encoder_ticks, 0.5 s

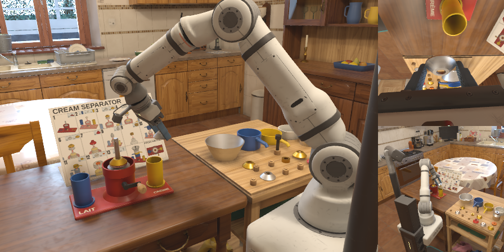R joints -28 33 89 -26 77 -49, 569 159 214, -4 -51 -86, 100 -6 -1, 57. Torso joints 486. Base. Camera -256 676 582, 75 -57 -33, -61 -79 -3
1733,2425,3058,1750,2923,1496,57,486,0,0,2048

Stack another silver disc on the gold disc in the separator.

1663,2575,2730,1773,3102,1464,49,486,0,0,2048
